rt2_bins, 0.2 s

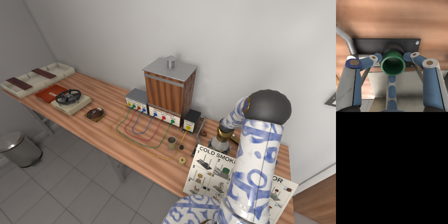R 477 -96 861, -1 -1 -100, -82 -58 1, 57, tips 0 -34 147, 32 19 146, -33 19 147. Base. Camera 23 156 1609, 73 4 -69, 6 -100 0

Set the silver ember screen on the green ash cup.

0 128 128 128 128 128 128 135 128 128 128 128 128 128 129 127 128 128 128 128
